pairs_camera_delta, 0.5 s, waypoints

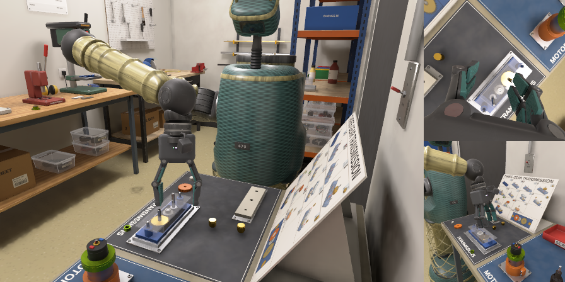R -79 131 670, 0 100 4, -100 0 -4, 71. Camera 429, 1 -95 -32

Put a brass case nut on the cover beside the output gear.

position x=+82 y=+2 z=-3 rotation rx=+8.4 ry=-43.4 rz=-10.8 grip=-34
